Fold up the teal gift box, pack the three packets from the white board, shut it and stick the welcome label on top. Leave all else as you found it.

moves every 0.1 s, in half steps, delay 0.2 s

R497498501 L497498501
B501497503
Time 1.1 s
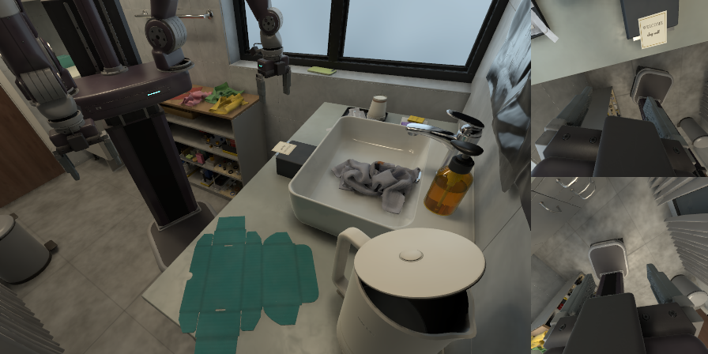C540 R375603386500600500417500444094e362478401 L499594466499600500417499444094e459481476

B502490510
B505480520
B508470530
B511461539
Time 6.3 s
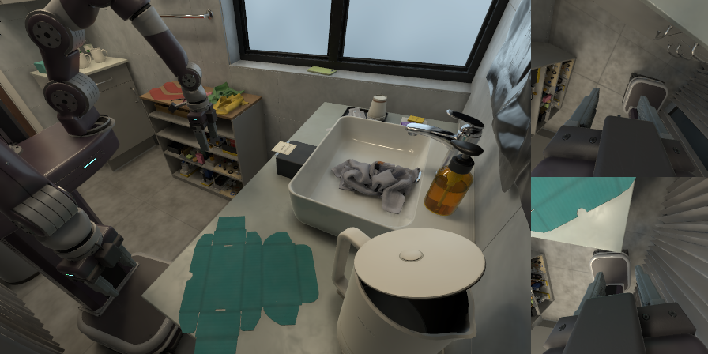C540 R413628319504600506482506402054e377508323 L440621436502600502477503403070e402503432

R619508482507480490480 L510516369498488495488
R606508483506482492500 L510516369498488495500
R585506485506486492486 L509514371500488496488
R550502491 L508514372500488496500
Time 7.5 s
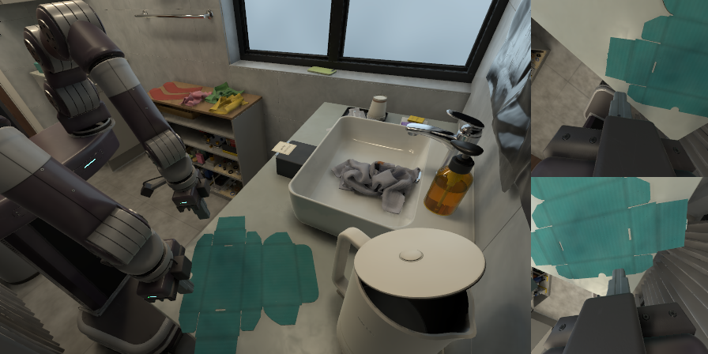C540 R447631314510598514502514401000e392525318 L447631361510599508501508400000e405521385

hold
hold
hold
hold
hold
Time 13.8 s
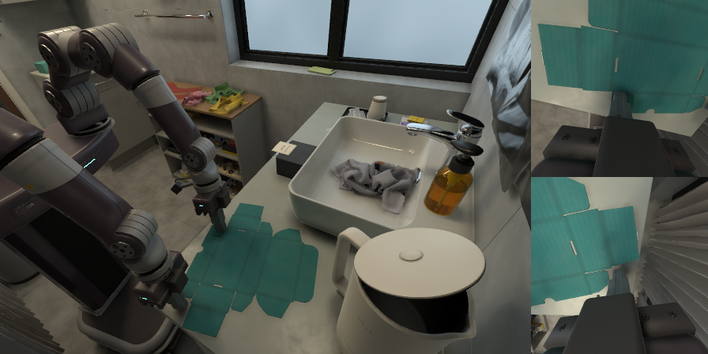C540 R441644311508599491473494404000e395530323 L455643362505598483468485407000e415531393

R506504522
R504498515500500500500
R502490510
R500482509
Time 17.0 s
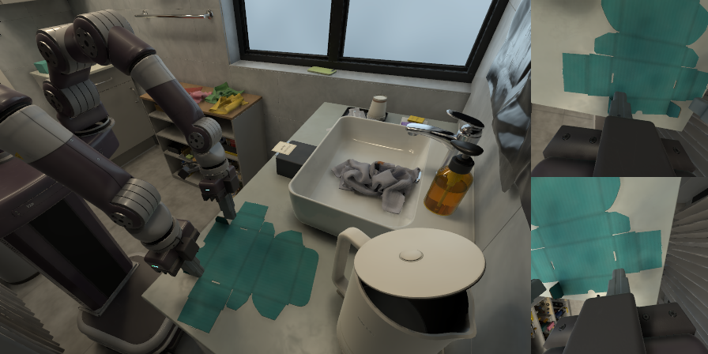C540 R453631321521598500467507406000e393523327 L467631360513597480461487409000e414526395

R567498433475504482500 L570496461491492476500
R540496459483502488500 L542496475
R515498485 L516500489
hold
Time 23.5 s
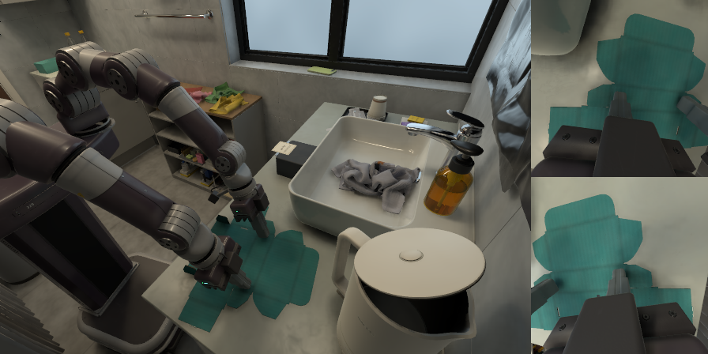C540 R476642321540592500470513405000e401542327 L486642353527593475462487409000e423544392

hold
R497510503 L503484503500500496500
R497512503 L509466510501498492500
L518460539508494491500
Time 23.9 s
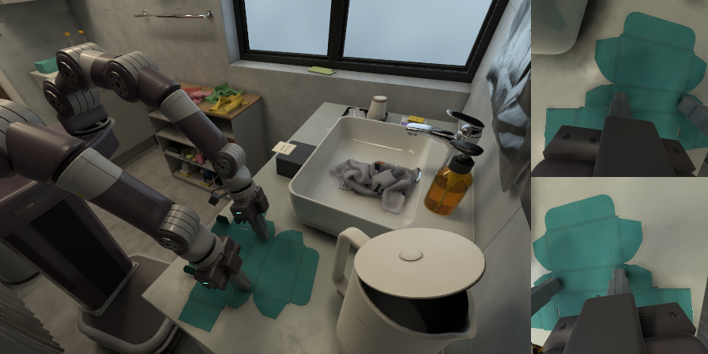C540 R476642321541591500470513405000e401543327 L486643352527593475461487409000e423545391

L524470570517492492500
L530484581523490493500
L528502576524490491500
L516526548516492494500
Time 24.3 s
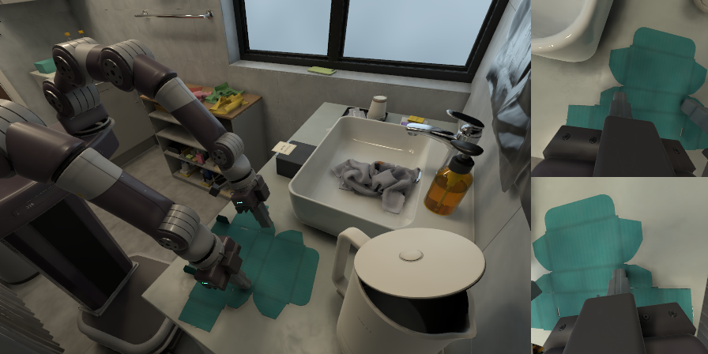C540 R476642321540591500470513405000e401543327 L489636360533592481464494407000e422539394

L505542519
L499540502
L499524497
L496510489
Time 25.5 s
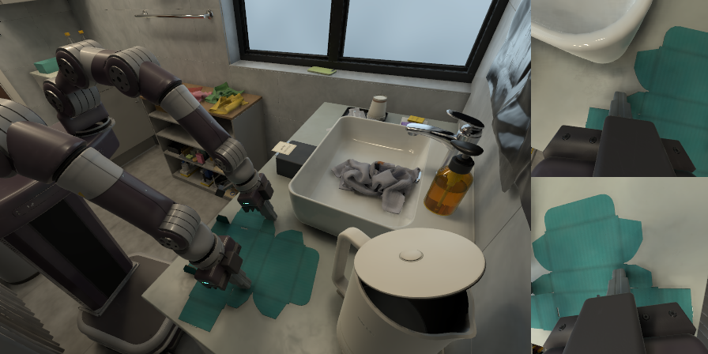C540 R476642321540592499470513405000e401543327 L492641367538592494469506405000e423542393

L490480474489504504500
L490488469487506505500
L488494467487506505500
L486504463487506505500
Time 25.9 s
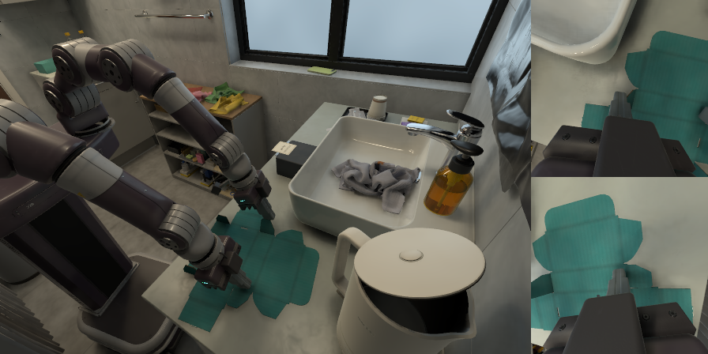C540 R476642321540591500470513405000e401543327 L490636362536593489467502406000e421538393

L486516463485506504500
L490526469485506504500
L492528479488506503500
L494526489492504503500
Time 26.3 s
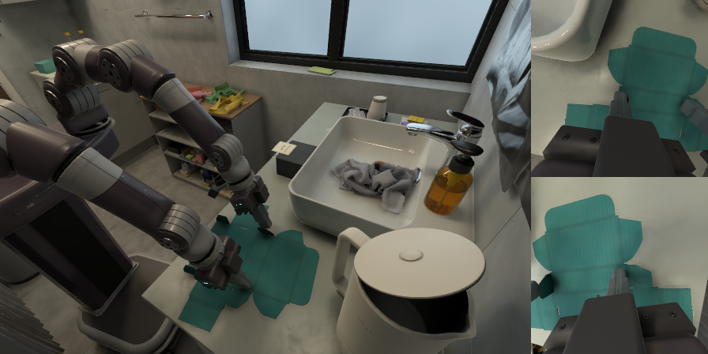C540 R476642321540591500470513405000e401543327 L488637356532592480463493407000e421540392

L496522494
L498514499
L498510499
hold
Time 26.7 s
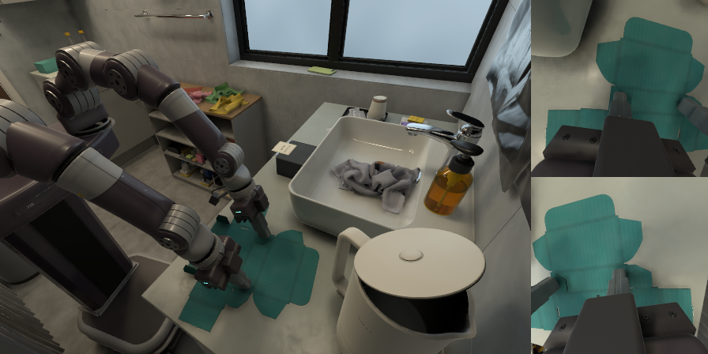C540 R476642321540591500470513405000e401543327 L487642353530592474461487409000e422544392

hold
R494492499498502504500
R491474490496502505500 L498508499
R485464465489504504500
R475468439484508506500
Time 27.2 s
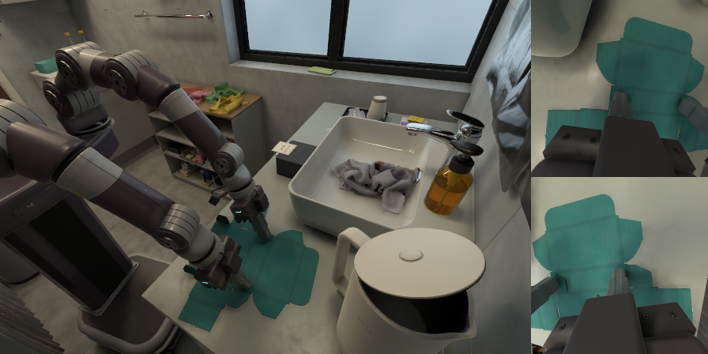C540 R475641321539592498470511405000e401541327 L487642353530592474461487409000e422544392

R468486425479510508500
R471502426476510509500
R482522453484508506500
R493536482
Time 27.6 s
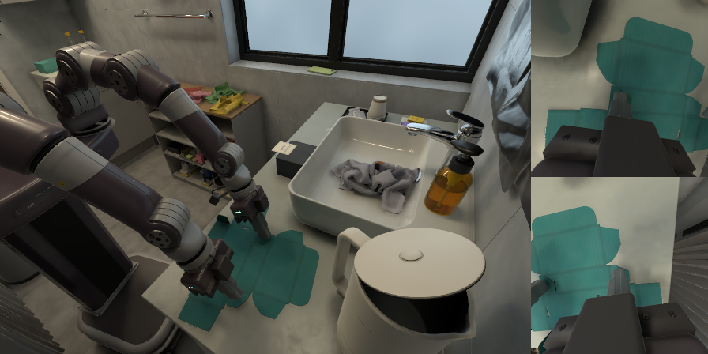C540 R471637309535593486465499406000e399537324 L487642353530592474461487409000e422544392

R498536499
R500524504
R503510512
R506508520
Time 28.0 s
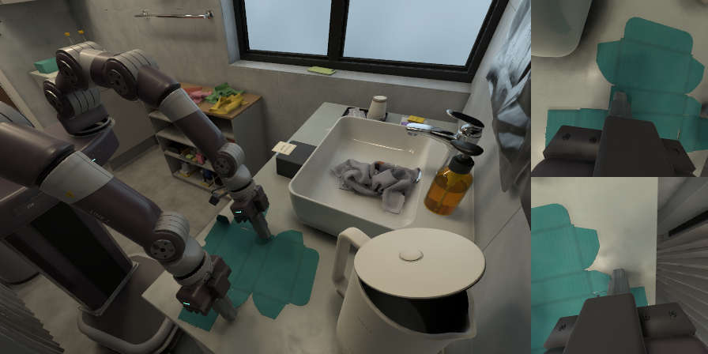C540 R469643305533593481462494408000e400541324 L487642353530592474461487409000e422544392

R506504520
R505498513
R504490511
R503482512
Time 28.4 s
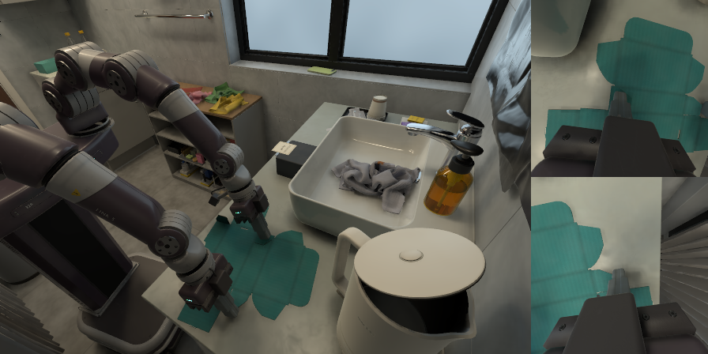C540 R470643306533592480462493408000e401542325 L487642352530592474461487409000e423544392

R504476517
R505474519
R508476526505496498500
R510482531511494496500
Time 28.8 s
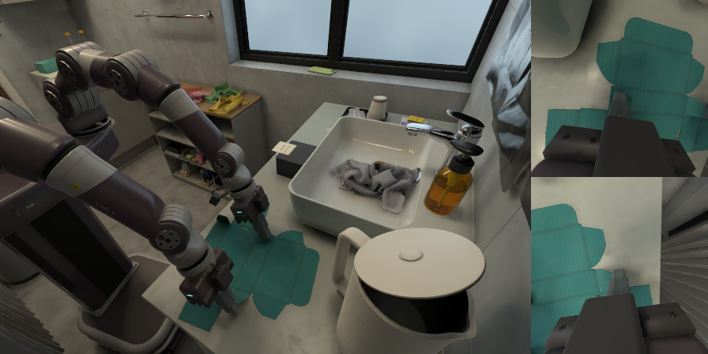C540 R471639308533592480462493408000e400539326 L487642353530592474461487409000e423544392

R513490536513494495500
R514496537513496495500
R515504535514496493500
R513516534514494493500
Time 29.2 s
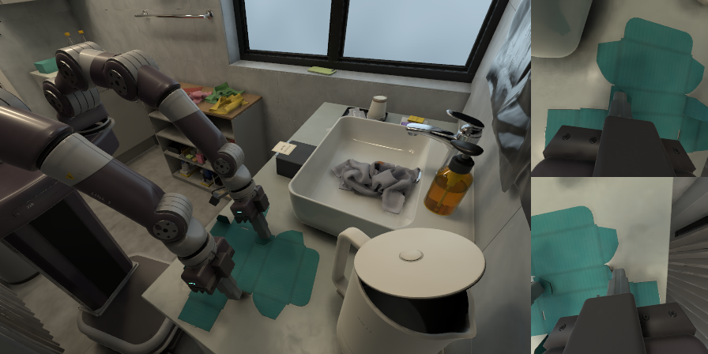C540 R472636313535593486465499406000e400537327 L487642353530592474461487409000e422544392

R509526530513494495500
R507530523513494495500
R504528515
R501522507
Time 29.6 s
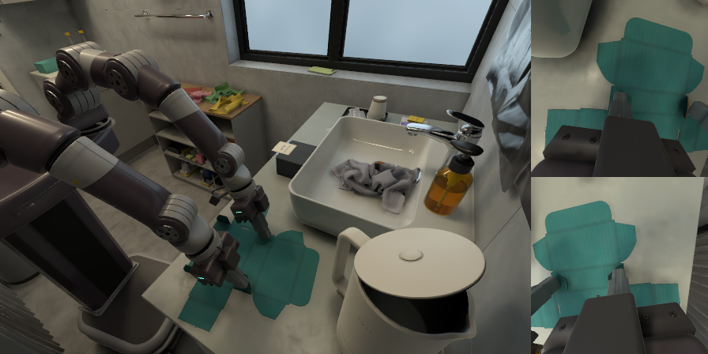C540 R475639320539592496468509406000e401540327 L487642353530592474461486409000e422544392

R498514504502500501500
hold
hold
R497490501 L497486503
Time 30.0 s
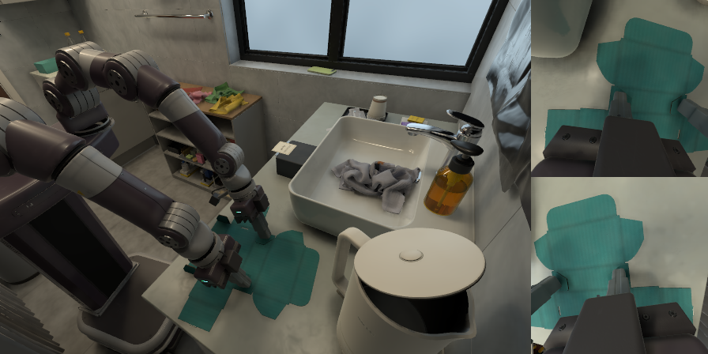C540 R476642321540592500470513405000e401542327 L487642353530592474461487409000e423544392

R496466498 L498464505
R496442494 L503442508
R487438494498492499500 L494438508502500501500
R463456504489458504500 L470458500508498506500
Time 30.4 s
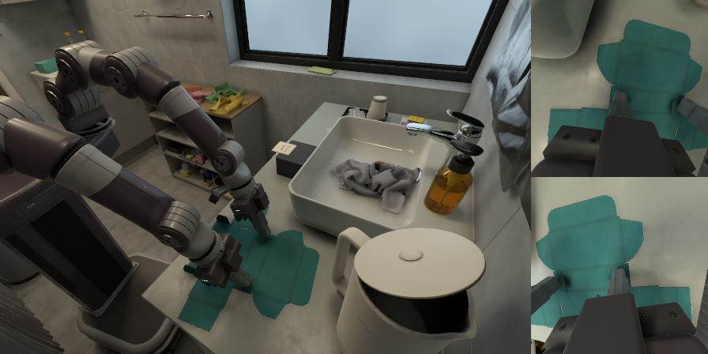C540 R476640321539592500470513406000e401540327 L487640353530592474461487409000e422541392

R440478513479420508516 L444484488515496511510
R428488521474400510500 L430498480519496513508
R424490523471394511516 L428498479519498513529
R422490524471394511500 L434498482519498513500
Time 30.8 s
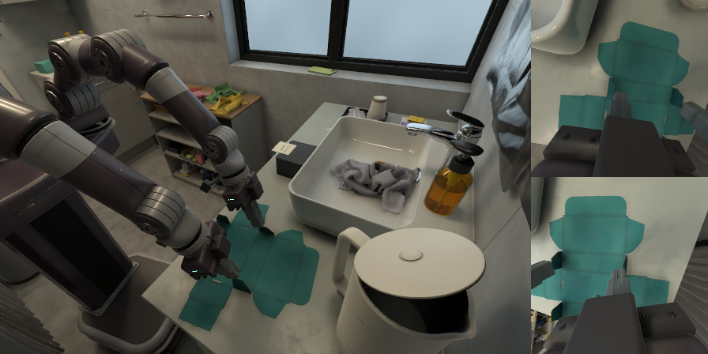C540 R470631322537593504497505400015e396530326 L482631353527594479463490408006e418533391

R422492523473394512516 L445498487515498511540
R424492523472396514500 L468498493510498507500
R429492521473404512515 L487500499
R454494515483438508500
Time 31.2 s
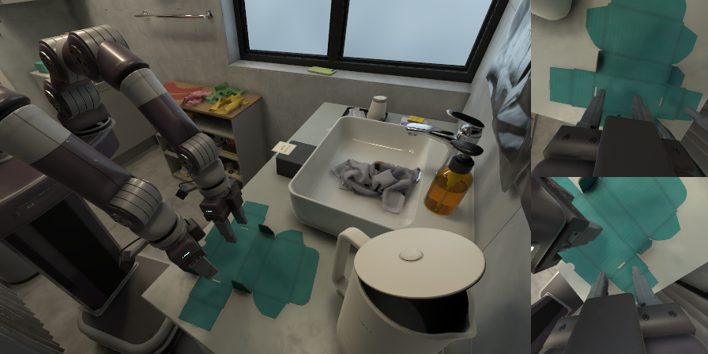C540 R454629326525596508566489426047e391523327 L469631349519598491465499406058e413530385

hold
R497500501499496502500
L498498499
hold
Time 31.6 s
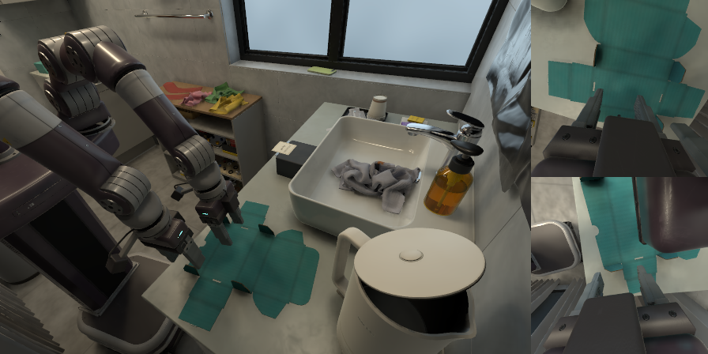C540 R445628329517598505593486465062e388519330 L467631349518598494465500406058e413531384

hold
hold
hold
R493514506 L500522500
R490532509 L500546500
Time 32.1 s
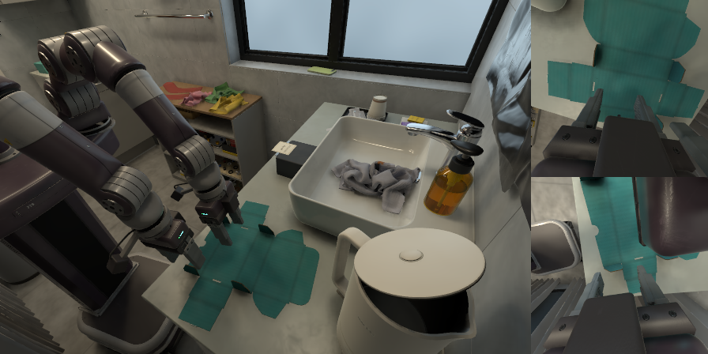C540 R445628329516599505593486465062e388519330 L467631348518598493465500406058e413531384

R490544507 L500554500
R496544505 L500546500
R499538502 L497534501
R497534501 L497522501
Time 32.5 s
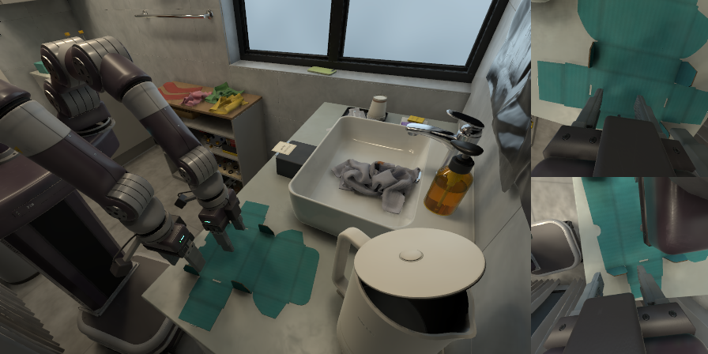C540 R443634330516599505593487465062e390522330 L467639348518598494465500406058e415536383

R500524500 L497512501
R503514499 L497512501
R511506496
R517500492
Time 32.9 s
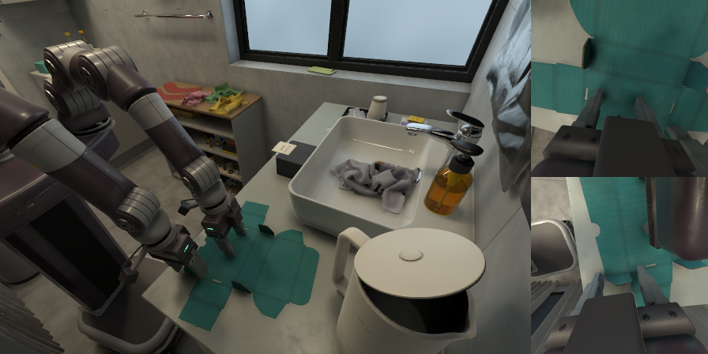C540 R444641330516599505593486465062e393528330 L467643348518598493465500406058e415540382

R516492494
R512484497
R512478497
R513478495
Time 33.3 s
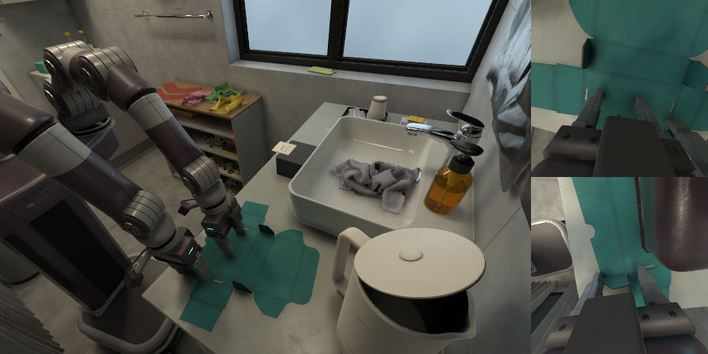C540 R446641329516599505593487465062e394529329 L468643348518598493465500406058e416540382

R518478493 L497514503499500502500
R521480492
R524480491
R524484491
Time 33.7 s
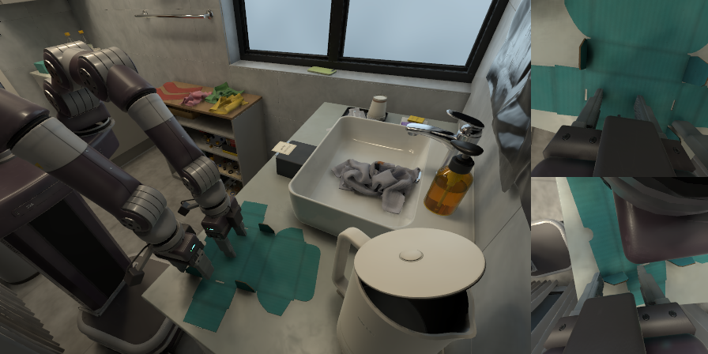C540 R448638328516599505593487465062e394528329 L468643348518598493466500406058e416540382

R528488491
R526490492
R502490501
R495502502500500500500 L503500499500500500500
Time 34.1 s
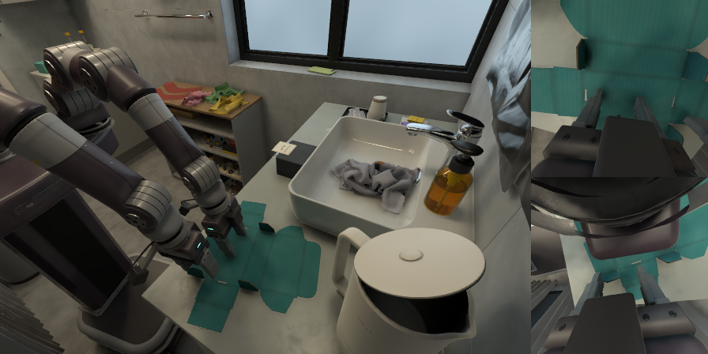C540 R452634327515599506593488465063e394528328 L468643348518598493466500406058e416540382

hold
hold
hold
hold
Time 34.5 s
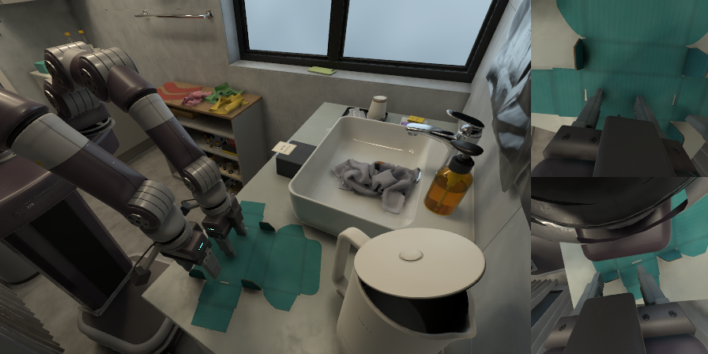C540 R453634326515599506593488465062e394528328 L468643348518598494466500406058e416540382

R507498499499500497500 L495504502
R512496499 L492506503498502499500
R496490505499500497500
R473490512499500497506 L494508504500500500500
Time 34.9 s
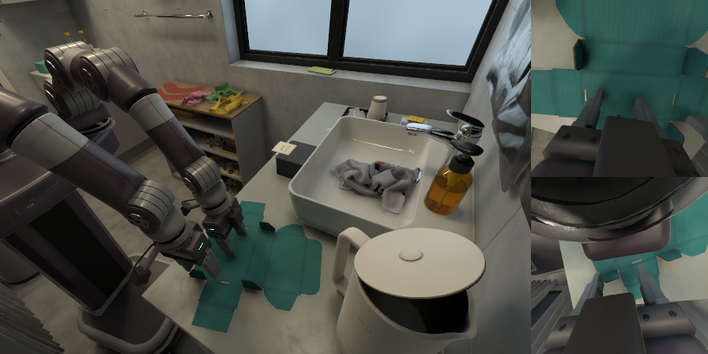C540 R453634326515599505593488465062e394528328 L468643348518598494466500406058e416540382

R458502516
R456516516500500500510
R471514511
R489504504
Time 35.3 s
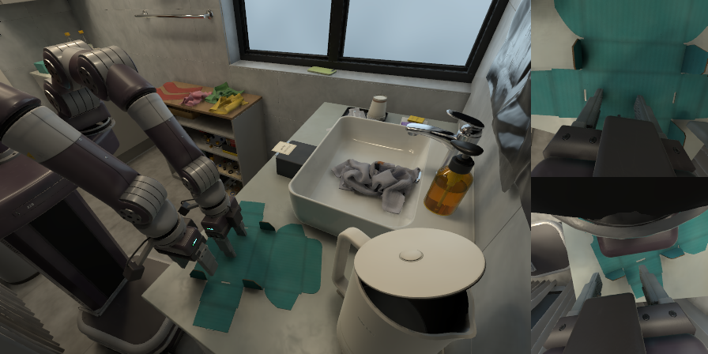C540 R449633328517598505593486465068e392525329 L468643348519598493465500406058e415539382

hold
hold
hold
R508520491497484492500 L494512504
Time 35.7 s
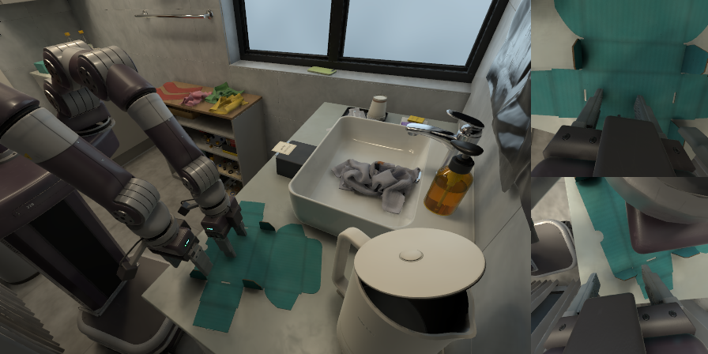C540 R446635329517598505593486465077e391524330 L468643348519598493465500406058e415539382

R517536481496472485485 L494514504
R515534485496478489500 L494516504
R510518493498490495500
R512506499
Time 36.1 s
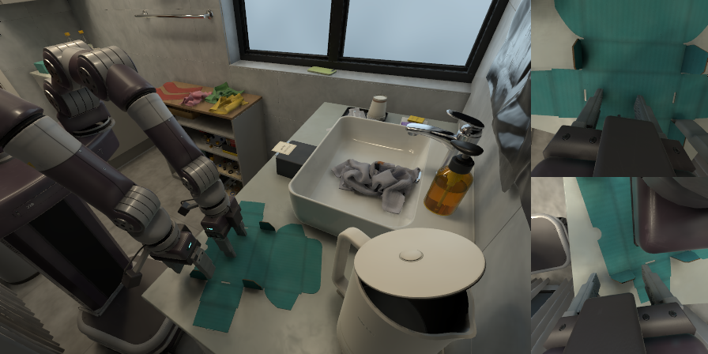C540 R448640327522597505595480477062e393529328 L468643348519598493465500406058e415539382

R517500496
R517492496
R514484498
R514480498
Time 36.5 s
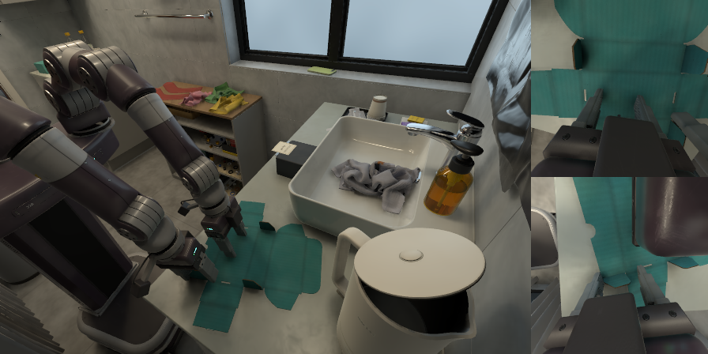C540 R450641326522597506596479479062e394530328 L468643348519598493465500406058e415540382

R517478496
R519478495
R522480494
R527482494
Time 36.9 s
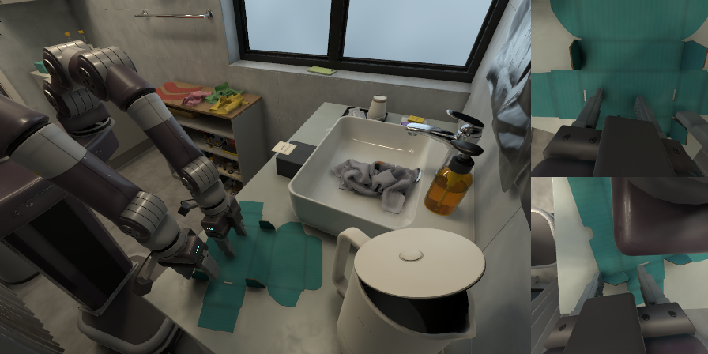C540 R452638326522597506596480479062e394529328 L468643348519598493465500406058e415540382

R529484493
R531488494
R527490494
R504490500
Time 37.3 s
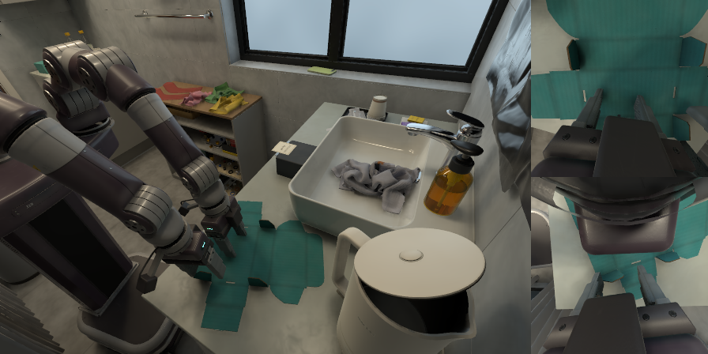C540 R456634325521598506596480479063e395529327 L468643348520598493466500406058e415540382

R480492506499500497506
R461502509
R456514511501500498509
R469514506
